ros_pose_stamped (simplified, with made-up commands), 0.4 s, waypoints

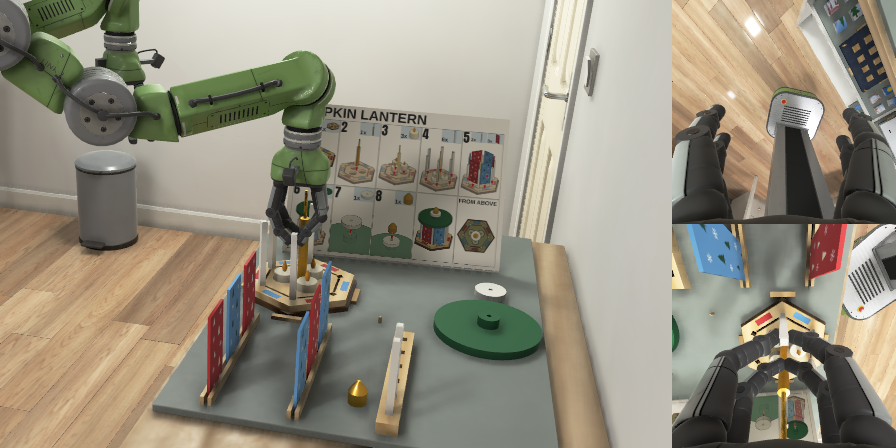R 507 -265 146, 0 0 -100, -78 63 0, 4, tips 18 -10 147, 18 10 147, -18 6 145, -18 -5 146. L 345 171 221, 0 0 -100, 20 -98 0, 126, tips 18 74 147, 18 -74 147, -18 -74 147, -18 74 147. Base. Camera -70 -1344 657, 48 79 -37, 87 -49 7
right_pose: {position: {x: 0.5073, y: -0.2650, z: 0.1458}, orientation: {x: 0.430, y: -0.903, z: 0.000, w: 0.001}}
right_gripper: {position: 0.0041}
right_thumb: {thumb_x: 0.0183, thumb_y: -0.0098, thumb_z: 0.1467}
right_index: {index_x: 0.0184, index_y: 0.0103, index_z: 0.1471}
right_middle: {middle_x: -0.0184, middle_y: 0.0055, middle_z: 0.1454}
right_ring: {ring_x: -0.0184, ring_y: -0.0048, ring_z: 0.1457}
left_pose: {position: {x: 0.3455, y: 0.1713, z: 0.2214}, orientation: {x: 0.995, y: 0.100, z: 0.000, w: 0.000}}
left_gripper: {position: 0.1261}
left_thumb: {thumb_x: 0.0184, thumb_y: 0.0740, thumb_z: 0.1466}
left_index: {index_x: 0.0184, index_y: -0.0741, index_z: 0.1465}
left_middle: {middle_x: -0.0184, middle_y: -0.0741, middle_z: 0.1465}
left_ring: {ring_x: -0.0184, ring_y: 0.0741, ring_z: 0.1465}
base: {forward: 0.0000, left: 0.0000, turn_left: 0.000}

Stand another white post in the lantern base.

right_pose: {position: {x: 0.5073, y: -0.2656, z: 0.1459}, orientation: {x: 0.432, y: -0.902, z: 0.002, w: 0.001}}
right_gripper: {position: 0.0092}
right_thumb: {thumb_x: 0.0181, thumb_y: -0.0130, thumb_z: 0.1471}
right_index: {index_x: 0.0184, index_y: 0.0132, index_z: 0.1476}
right_middle: {middle_x: -0.0184, middle_y: 0.0086, middle_z: 0.1459}
right_ring: {ring_x: -0.0184, ring_y: -0.0080, ring_z: 0.1463}
left_pose: {position: {x: 0.3455, y: 0.1708, z: 0.2216}, orientation: {x: 0.995, y: 0.097, z: 0.001, w: 0.001}}
base: {forward: 0.0004, left: -0.0001, turn_left: 0.000}
